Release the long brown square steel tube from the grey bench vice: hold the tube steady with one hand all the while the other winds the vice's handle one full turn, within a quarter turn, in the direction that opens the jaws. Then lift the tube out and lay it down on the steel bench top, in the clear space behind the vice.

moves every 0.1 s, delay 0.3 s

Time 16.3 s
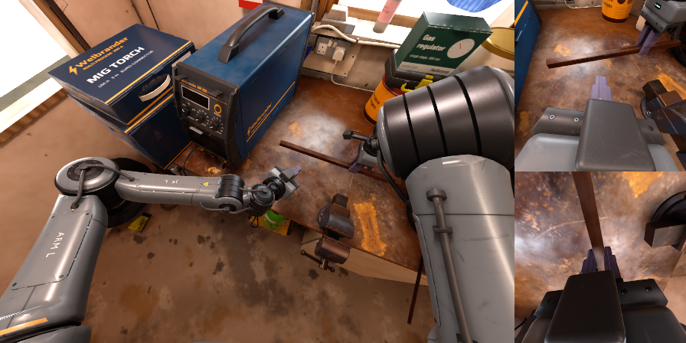C562 R592650328500600500461500408017e549540283 L537631321564542564568508427000e414584286

R500516501e498516503
R500510501e502509502
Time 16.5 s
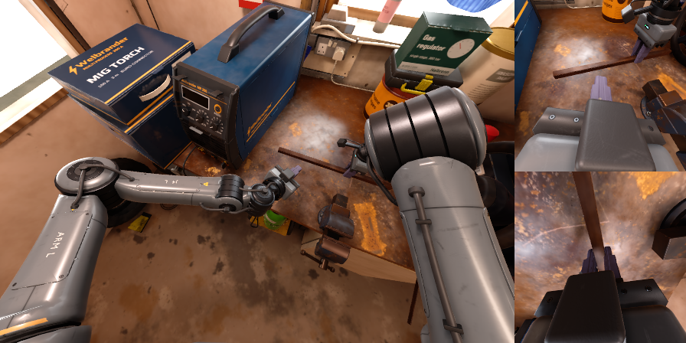C562 R592659328500600500462499407017e550546285 L537631321564542564568508427000e414584286

R500508500500500500533e502504501
hold
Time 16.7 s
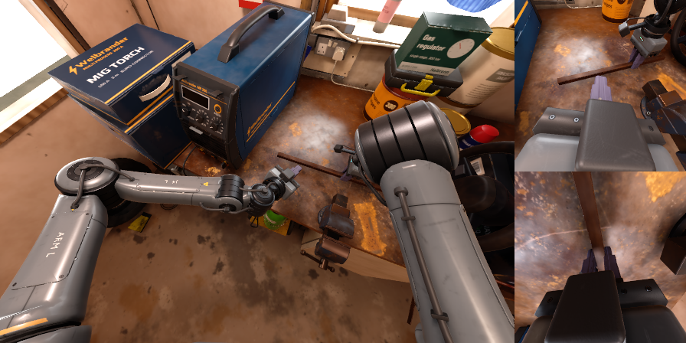C562 R592665328500600500463500407017e549550286 L537631321564542564568508427000e414584286

R500500500
hold
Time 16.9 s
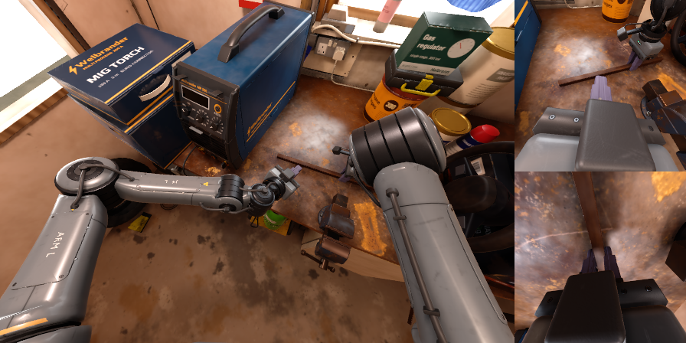C562 R592667328500600500463500407017e550552286 L537631321564542564568508427000e414584286

hold
hold
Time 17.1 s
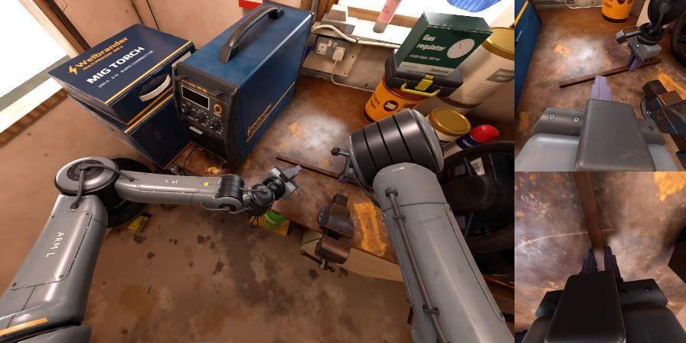C562 R592668328500600500463500407027e550552286 L537631321564542564568508427000e414584286

hold
hold
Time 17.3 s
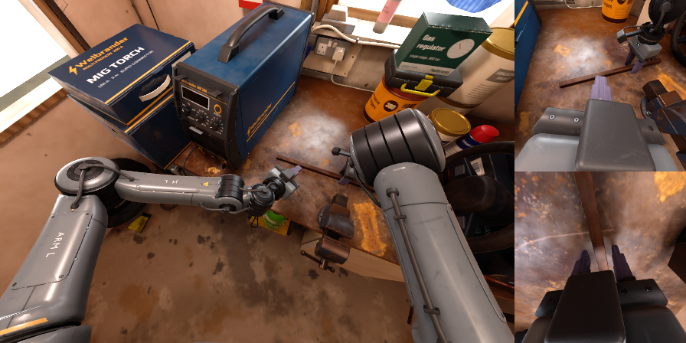C562 R592668328500600500463500407051e550552286 L537631321564542564568508427000e414584286

R500495500 L500500500500500500540
R500488500 L500500500500500500540
R500477500 L500500500500500500540
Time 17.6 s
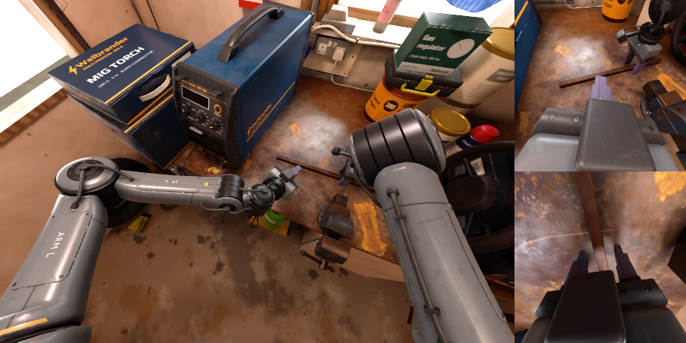C562 R592668328500600500463500407050e550552286 L537631321564542564568508427000e414584286

R499467498 L500500500500500500540
R501461492 L500500500500500500531
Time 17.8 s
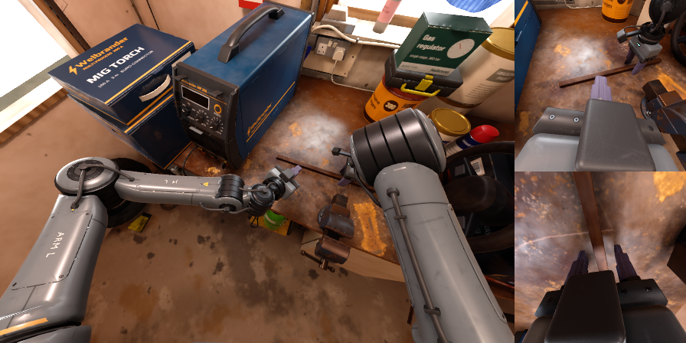C562 R592666328500600500463500407050e550550286 L537631321564542564568508427000e414584286

R502459486e490470489
R502462484e491471488
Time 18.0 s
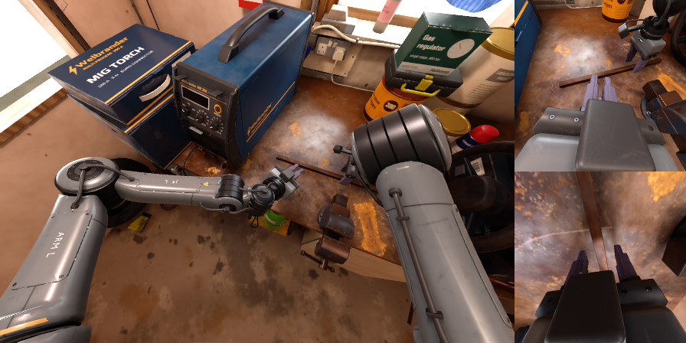C562 R592660328500600500463500407050e548545284 L537631321564542564568508427026e414584286

R503468484
R502478487
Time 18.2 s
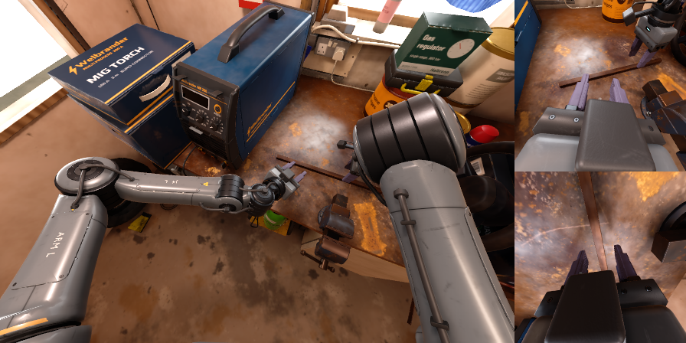C562 R592651326500600500463500407050e545539282 L537631321564542564568508427050e414584286

R501487493
R500494497
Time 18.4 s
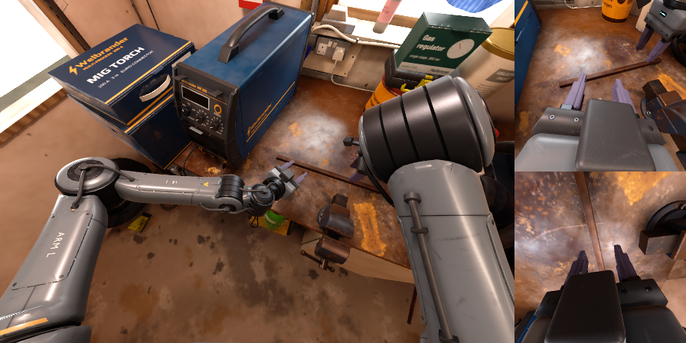C562 R593643322500600501463501407050e543533279 L537631321564542564568508427050e414584286

R500498499
hold
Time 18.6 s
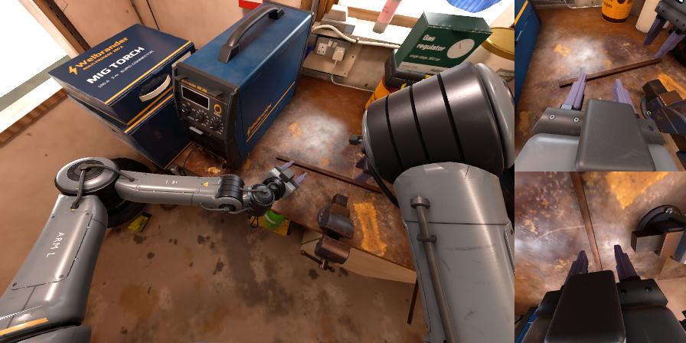C562 R593639320500600500463500407050e542531278 L537631321564542564568508427050e414584286

hold
hold
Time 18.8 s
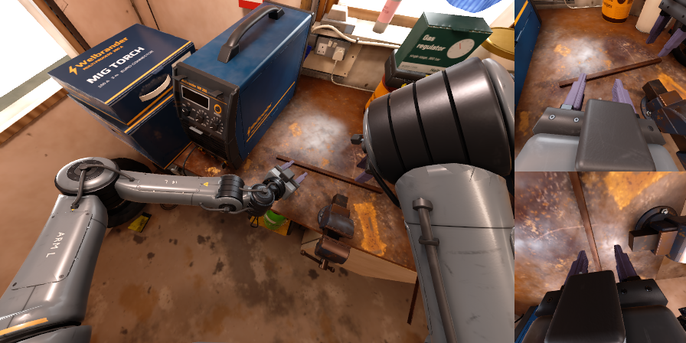C562 R593638319500600500463500407050e542531278 L537631321564542564568508427050e414584286

hold
L500500499
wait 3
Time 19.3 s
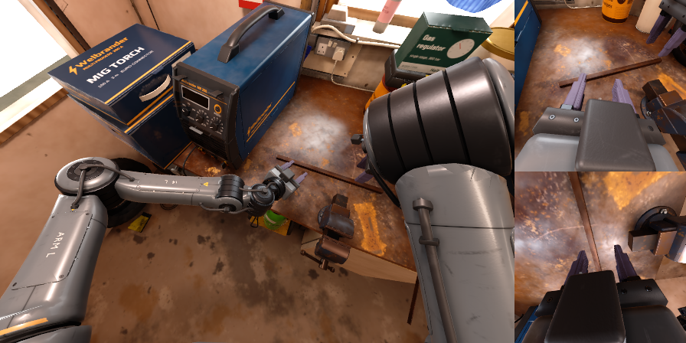C562 R593638319500600500463500407050e542531278 L537631321564542564568508427050e414584286

hold
hold
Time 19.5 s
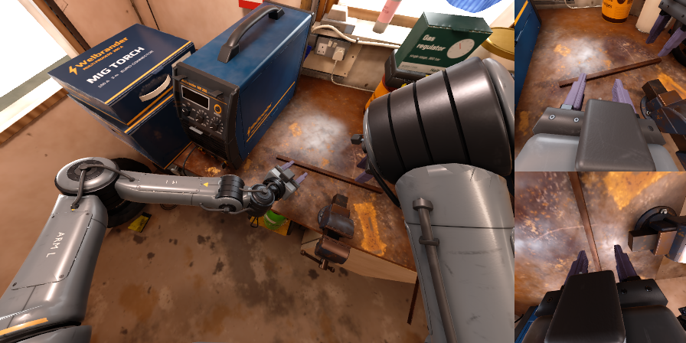C562 R593638319500600500463500407050e542531278 L537631321564542564568508427050e414584286

hold
hold
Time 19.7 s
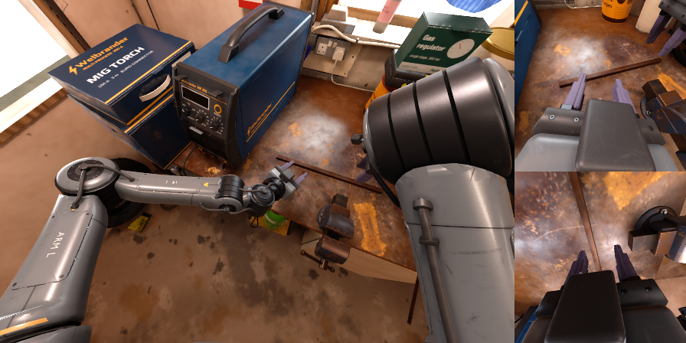C562 R593638319500600500463500407050e542531278 L537631321564542564568508427050e414584286

hold
hold
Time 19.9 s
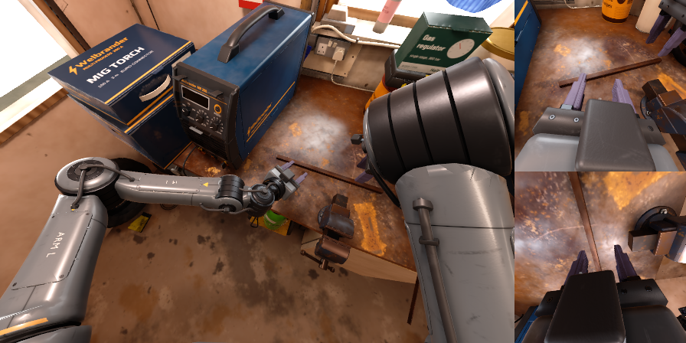C562 R593638319500600500463500407050e542531278 L537631321564542564568508427050e414584286

hold
hold
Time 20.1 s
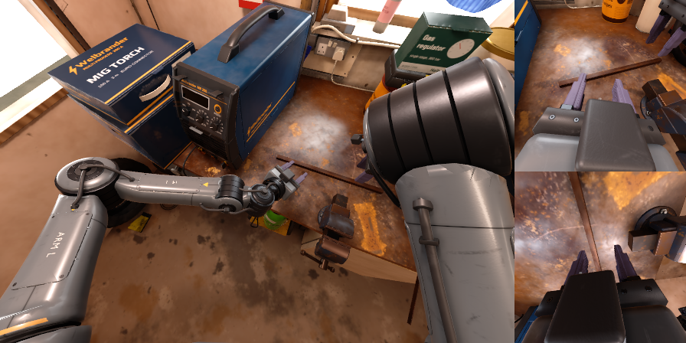C562 R593638319500600500463500407050e542531278 L537631321564542564568508427050e414584286

done
